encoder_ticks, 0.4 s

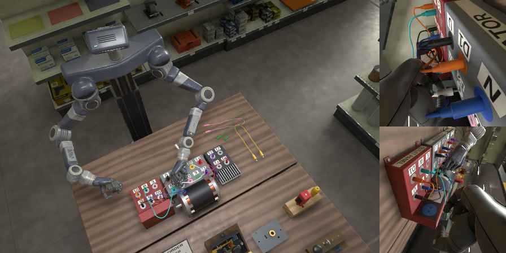R joints 89 51 -85 91 107 -55 -135, 522 -303 166, 86 8 -51, -10 100 0, 14, tips 17 26 106, 17 68 108, 7 44 74, -10 40 66, -21 39 59. L joints 40 54 -103 78 2 -6 -13, 608 31 83, 87 -5 -50, 1 100 -8, 1, tips 13 -35 106, 19 -56 108, 7 -45 63, -10 -43 56, -22 -42 51. Torso joints 670. Base. Camera 1181 -140 1587, -50 22 -84, 48 88 -5
3058,2625,1080,3085,3263,1426,510,14,17,26,106,17,68,108,7,44,74,-10,40,66,-21,39,59,2504,2658,881,2941,2075,1980,1902,1,13,-35,106,19,-56,108,7,-45,63,-10,-43,56,-22,-42,51,670,0,0,2048

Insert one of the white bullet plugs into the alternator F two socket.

3056,2627,1082,3084,3263,1427,512,15,17,26,106,17,68,107,6,43,74,-10,40,65,-21,39,59,2505,2656,880,2942,2074,1976,1901,0,19,-55,94,23,-36,94,7,-45,63,-10,-43,55,-21,-42,51,669,0,0,2048
